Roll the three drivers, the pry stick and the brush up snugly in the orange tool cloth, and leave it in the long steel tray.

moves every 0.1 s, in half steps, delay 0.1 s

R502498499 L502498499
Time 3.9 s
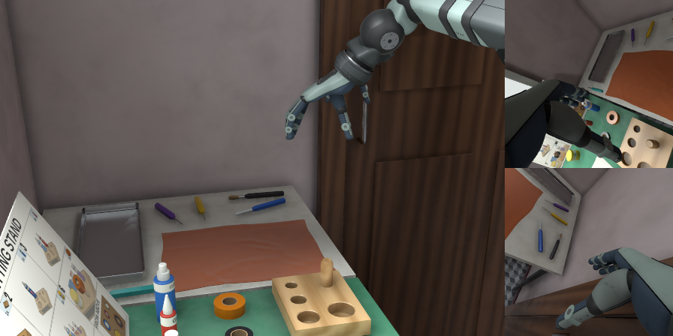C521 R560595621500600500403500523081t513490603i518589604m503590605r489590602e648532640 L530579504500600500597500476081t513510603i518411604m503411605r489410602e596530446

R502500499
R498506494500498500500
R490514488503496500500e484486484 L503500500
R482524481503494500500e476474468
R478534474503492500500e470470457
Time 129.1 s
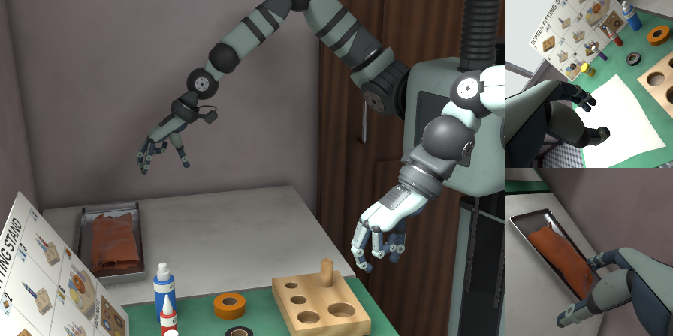C521 R452617567500600500404500473081t513492604i520587605m505587605r492534556e529526598 L546612451500600500594500535036t513485604i520436606m506436605r492466555e628542433

Rt506487495r499500503
Rt505491496r499500503
Rt505496498r499501503
Rt506498499r499501503
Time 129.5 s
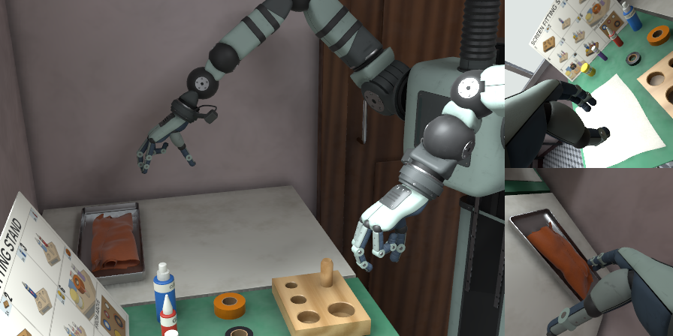C521 R452617567500600500404500473081t521480599i518587605m504587605r491533559e529526598 L546612451500600500594500535036t513485604i520436606m506436605r492466555e628542433

Rt506499499r499501503
Rt507498498r500501503
Rt507497497r500501503
Rr500501503
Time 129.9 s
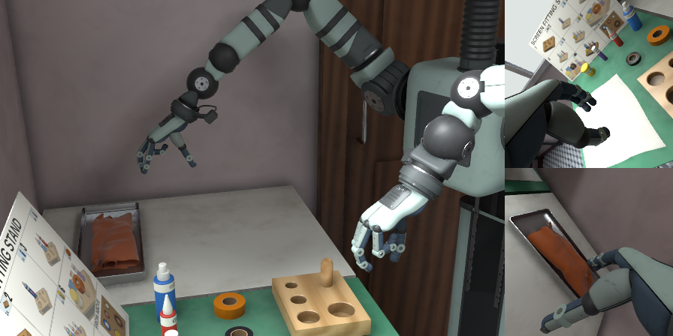C521 R452617567500600500404500473081t529479598i518587605m504587605r490534563e529526598 L546612451500600500594500535036t513485604i520436606m506436605r492466555e628542433

Rr500501503
Rt502500500r500501503
R499502498r500502503
R481514493500502497500t502500500r500502503
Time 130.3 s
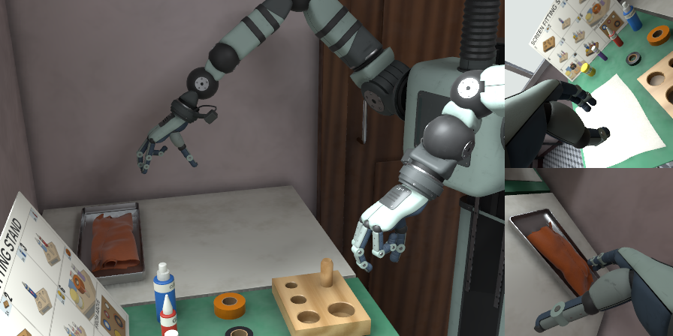C521 R452617567500600500404500473081t534478597i518587605m504587605r490536567e529527598 L546611451500600500594500535036t513485604i520436606m506436605r492466555e628542433

R459530485502504493500t504500499r500502503
R442544478502506490500t506499498r500502503
R431550474502506490500t506499498r500502503
R430552472502506490500t505499498r500502503
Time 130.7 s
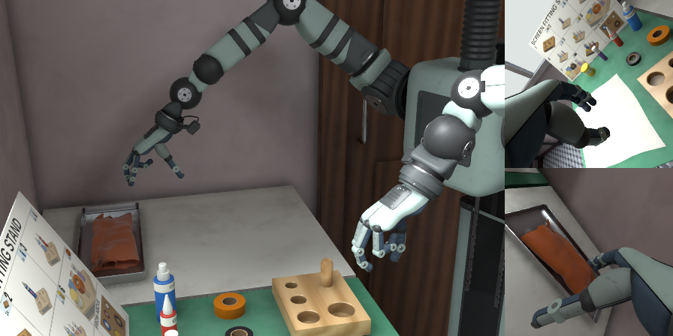C521 R441625562507600501403507476081t540480596i518587605m504587605r490538571e519537590 L546612451500600500594500535036t513485604i520436606m506436605r492466555e628542433

R431552474502506490500t506499497r500502503
R442548478504504492500t506499497r500502503
R453544484502502496500r500503503
R463540489r500503503
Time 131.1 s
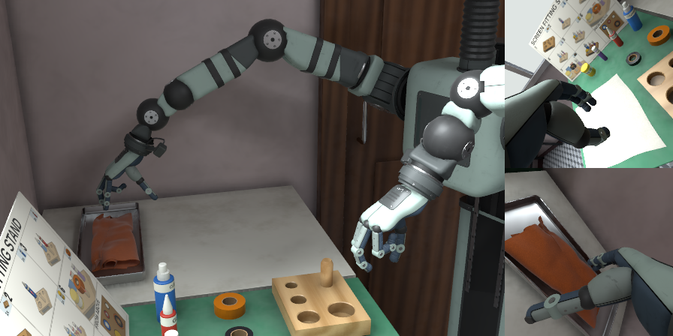C521 R429636557514599503403514479081t547479593i518587605m504587605r490541575e510555580 L546612451500600500594500535036t513485604i520436606m506436605r492466555e628542433

R471536493500502500500t502500499r500503503
R483522496r500503503
Rr500503503
Rt502500500r500503503
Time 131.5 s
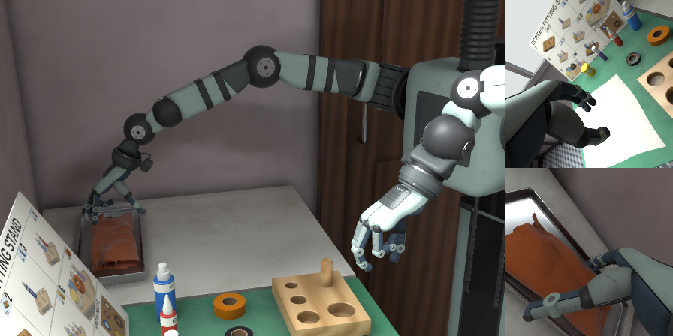C521 R424642556514599503403515480081t549479592i518587605m504587605r490545579e508564578 L546612451500600500594500535036t513485604i520436606m506436605r492466555e628542433

Rr500503503
Rr500503503
Rt504498497r500504503
Rt505503499r500497501
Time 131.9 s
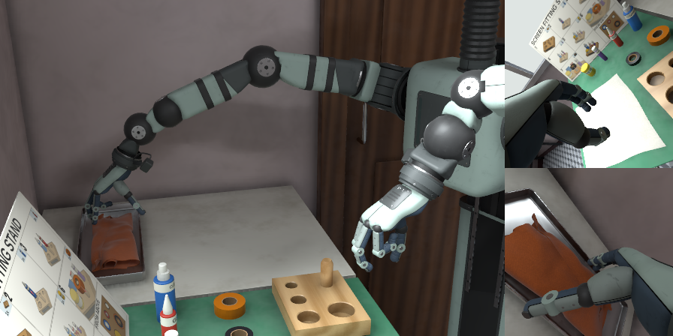C521 R424642556514599503403514480081t551479592i518587605m504587605r490549582e508564578 L546611451500600500594500535036t513485604i520436606m506436605r492466555e628542433

Rt505503499r500496497
Rt505503499r500496497
Rr500497497
Rt504501498r500497497
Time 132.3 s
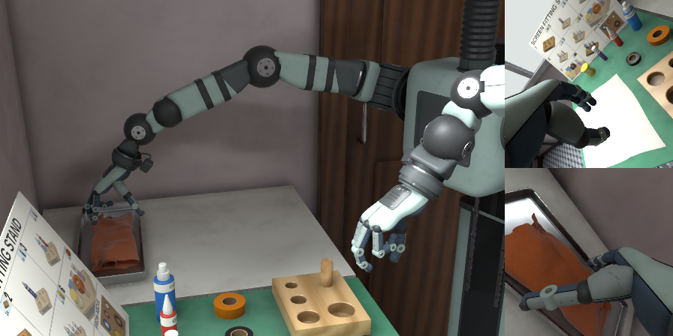C521 R424642556514599503403514480081t558483591i518587605m504587605r490545580e508564578 L546612451500600500594500535036t513485604i520436606m506436605r492466555e628542433

Rr500497497
Rr500497497
Rr500497497
Rr500497497
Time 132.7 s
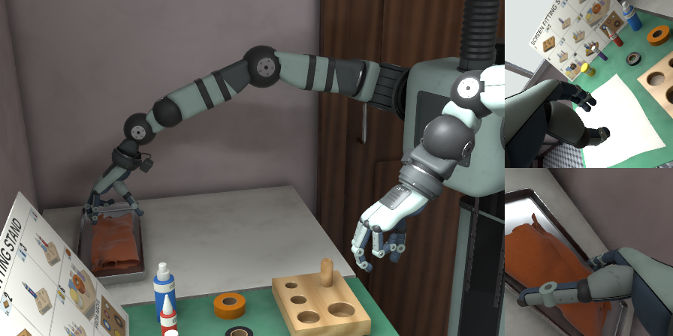C521 R424642556514599503403514480081t560483589i518587605m504587605r490541576e508564578 L546612451500600500594500535036t513485604i520436606m506436605r492466555e628542433

Rr500497497
Rr500498497
Rr500498497
Rr500498496
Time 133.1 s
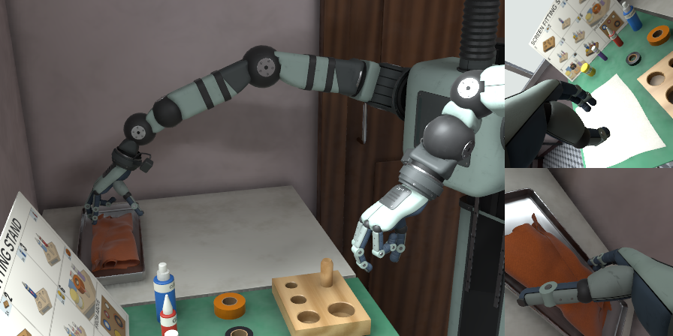C521 R424642556514599503403514480081t560483589i518587605m504587605r490538572e508564578 L546612451500600500594500535036t513485604i520436606m506436605r492466555e628542433

R501506502
R498524501r500498496
R494534499r501498496
R492530499
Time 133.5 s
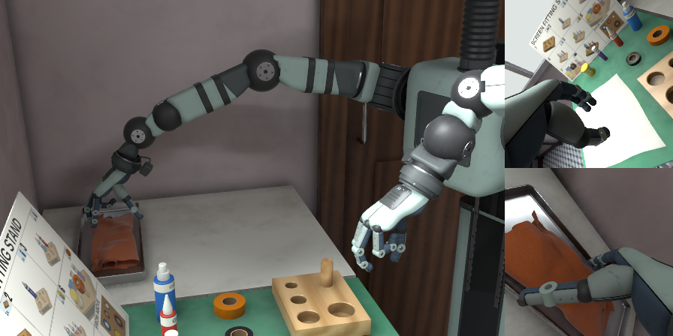C521 R423646556514599503403514480081t560483589i518587605m504587605r490535567e507569578 L546611451500600500594500535036t513485604i520436606m506436605r492466555e628542433

R492522496r501498497
R496522498r501498497
R500522500
R504522502r500498498
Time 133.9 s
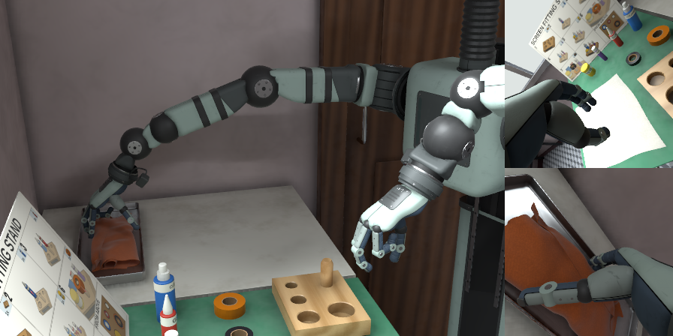C521 R422651556514599503403514481081t560483589i518587605m504587605r492533564e506576577 L546612451500600500594500535036t513485604i520436606m506436605r492466555e628542433

R510518502r500498498
R517510504r500498498
R522500505r500498498
R525498505r500498498
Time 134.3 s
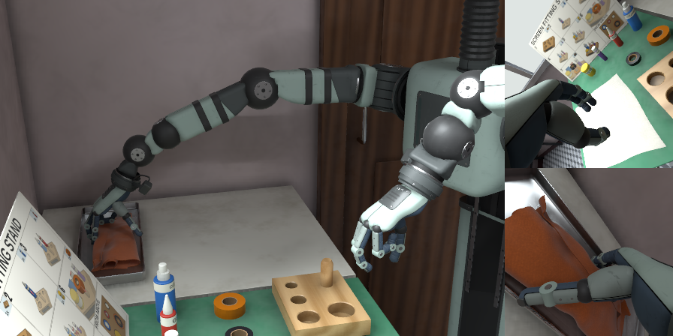C521 R424654556514599503403514480081t560483589i518587605m504587605r492530561e506574577 L546612451500600500594500535036t513485604i520436606m506436605r492466555e628542433

R522498505r500499497
Rr500499497
Rr500499497
Rr501498498
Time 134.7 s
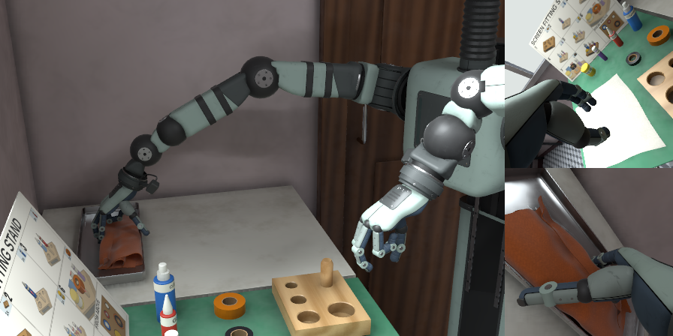C521 R426654557514599503403514480081t560483589i518587605m504587605r492529558e507570578 L546611451500600500594500535036t513485604i520436606m506436605r492466555e628542433

hold
hold
R508498504
R514498504
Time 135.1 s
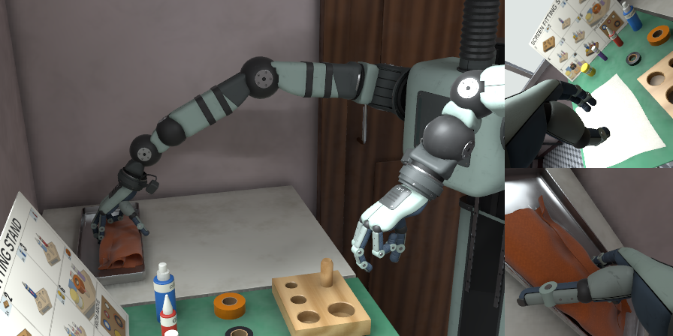C521 R427654557514599503403514480081t560483589i518587605m504587605r493527557e507570578 L546612451500600500594500535036t513485604i520436606m506436605r492466555e628542433

R515498506
R514498504
R514498504
R514498504
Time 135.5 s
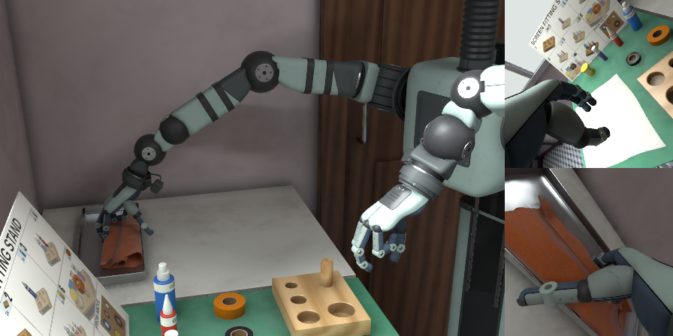C521 R429654558514599503403514480081t560483589i518587605m504588605r493527557e507566579 L546612451500600500594500535036t513485604i520436606m506436605r492466555e628542433

hold
R505498503
hold
hold
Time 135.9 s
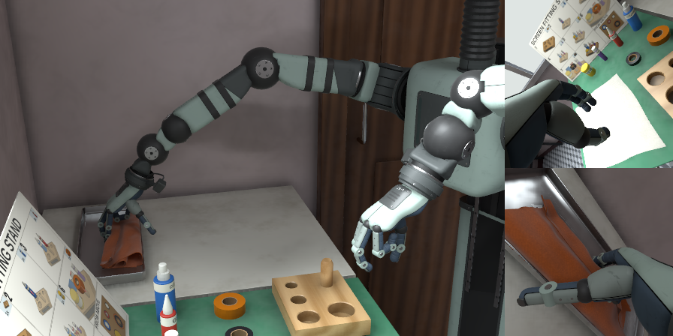C521 R430654558514599503403514480081t560483589i518588605m504588605r493527557e507565580 L546612451500600500594500535036t513485604i520436606m506436605r492466555e628542433

hold
hold
hold
hold
